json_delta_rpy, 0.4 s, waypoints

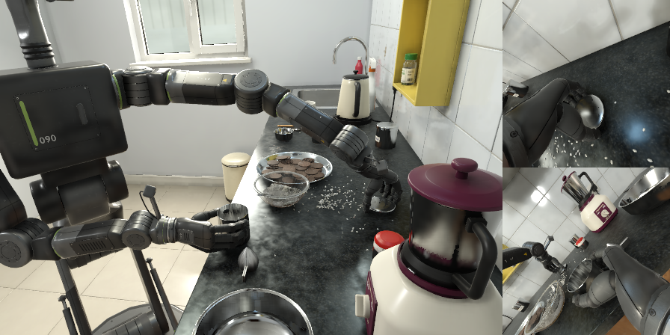R 399 278 970, -3 100 -9, 100 3 0, 68, tips 15 6 125, 21 89 126, 4 89 125, -12 90 122, -28 89 109. L 547 658 925, 0 2 -100, -26 -96 -2, 72, tips 15 -2 125, 21 -88 125, 4 -89 125, -13 -82 121, -28 -84 109. Camera 980 -40 1410, -76 50 -42, 57 82 -6

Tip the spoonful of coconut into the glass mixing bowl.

{"right": {"position": {"x": 0.7, "y": -0.3, "z": 0.3}, "rotation": {"roll": 0.1, "pitch": 0.1, "yaw": 0.0}, "grip": 0.56, "thumb": {"thumb_x": -1.0, "thumb_y": 22.0, "thumb_z": -2.0}, "index": {"index_x": -0.2, "index_y": -11.9, "index_z": 0.0}, "middle": {"middle_x": 0.1, "middle_y": -6.3, "middle_z": -0.3}, "ring": {"ring_x": -0.4, "ring_y": -2.9, "ring_z": 0.0}, "little": {"little_x": 0.0, "little_y": 0.2, "little_z": 0.3}}, "left": {"position": {"x": -1.1, "y": 0.7, "z": -0.2}, "grip": 0.59, "thumb": {"thumb_x": 1.3, "thumb_y": -31.8, "thumb_z": -2.4}, "index": {"index_x": -0.6, "index_y": 17.5, "index_z": -1.1}, "middle": {"middle_x": 0.3, "middle_y": 8.3, "middle_z": -0.8}, "ring": {"ring_x": 0.3, "ring_y": 3.0, "ring_z": -0.4}, "little": {"little_x": 0.0, "little_y": -0.1, "little_z": 0.0}}}
